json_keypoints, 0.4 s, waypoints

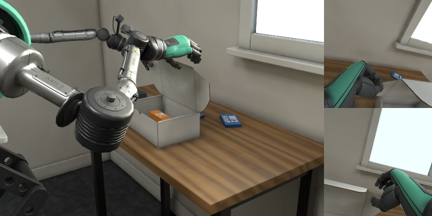R 602 -132 1058, 60 34 -72, 80 -22 56, 30, tips 15 24 124, 21 69 125, 4 69 125, -13 70 121, -27 72 109. L 672 169 989, 17 -77 -61, -98 -21 0, 0, tips 15 -38 124, 21 -50 125, 4 -54 124, -12 -57 121, -28 -51 109. Base. Camera -55 -1026 1298, 51 79 -33, 84 -55 -2
{"right": {"points": [529.5, -172.9, 1144.3, 581.9, -126.4, 1043.8, 621.8, -137.4, 1071.9], "thumb": [15.3, 24.4, 124.3], "index": [21.0, 69.3, 125.1], "middle": [4.4, 69.5, 124.8], "ring": [-12.7, 70.1, 121.1], "little": [-27.0, 72.3, 109.0]}, "left": {"points": [652.2, 262.0, 1062.5, 662.5, 167.3, 988.9, 682.1, 171.5, 988.9], "thumb": [14.8, -37.6, 124.1], "index": [20.8, -50.4, 124.7], "middle": [4.1, -53.8, 124.4], "ring": [-12.1, -56.6, 121.4], "little": [-27.8, -50.7, 109.2]}, "base": [0.0, 0.0, 0.000]}

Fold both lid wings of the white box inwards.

{"right": {"points": [588.0, -242.5, 1120.9, 614.6, -172.1, 1024.1, 659.8, -184.7, 1040.1], "thumb": [15.2, 25.0, 124.3], "index": [21.1, 68.8, 124.8], "ring": [-12.7, 70.3, 121.1], "little": [-27.0, 72.1, 109.0]}, "left": {"points": [651.8, 261.9, 1062.2, 662.4, 167.3, 988.5, 682.0, 171.5, 988.6], "thumb": [17.5, -48.3, 120.5], "index": [20.6, -46.1, 123.1], "middle": [4.3, -50.8, 123.0], "ring": [-12.1, -54.8, 120.7], "little": [-27.7, -50.6, 109.3]}}
